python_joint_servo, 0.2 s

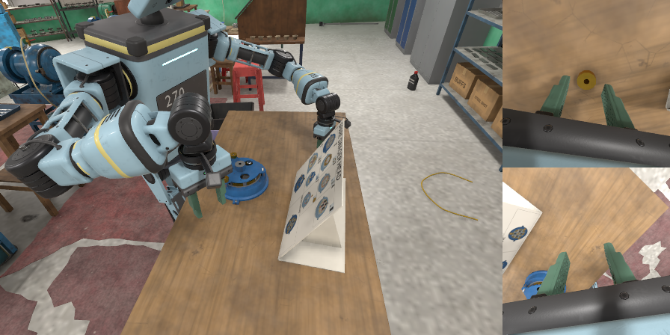R joints 90 59 -66 95 -93 106 57, 462 -378 315, 0 0 -100, -37 -93 0, 50. L joints 71 42 -80 74 73 -76 25, 511 315 44, -1 0 -100, -14 -99 0, 46. Torso joints 514. Base. Camera 773 -692 745, -42 67 -62, 87 49 -6
right.servo_j([1.564, 1.027, -1.157, 1.661, -1.626, 1.857, 0.991])
right.gripper.move(0.050)
left.servo_j([1.236, 0.726, -1.401, 1.290, 1.271, -1.332, 0.430])
left.gripper.move(0.046)
torso.move(0.514)
base.move(0.000, 0.000, 0.000)

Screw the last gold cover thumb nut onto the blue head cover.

right.servo_j([1.563, 1.027, -1.157, 1.662, -1.628, 1.857, 0.993])
left.servo_j([1.201, 0.708, -1.400, 1.250, 1.259, -1.288, 0.420])
